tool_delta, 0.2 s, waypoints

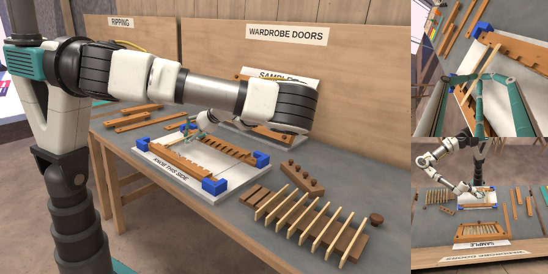R -72 479 1018, -50 67 55, 49 74 -46, 6, tips 0 -11 201, 7 5 200, -7 4 200. Base. Camera 549, 0 42 91, 100 0 0

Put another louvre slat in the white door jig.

R498503503500500499494t500505499i498498500m502496499 B500500500
